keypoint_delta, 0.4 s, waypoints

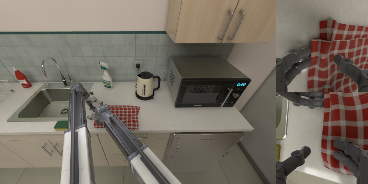R -308 719 558, -44 81 39, 89 44 10, 41, tips 0 -29 145, 12 29 146, -12 29 147. L -311 729 679, 45 89 4, 89 -45 0, 41, tips 0 30 145, 12 -28 147, -12 -28 147. Camera 763, 0 63 77, 100 0 0

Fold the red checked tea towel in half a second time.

R498473501496498500504502501t500500500i500501500m500501500 L480468496496504507486503507t500500500i500499500m500499500
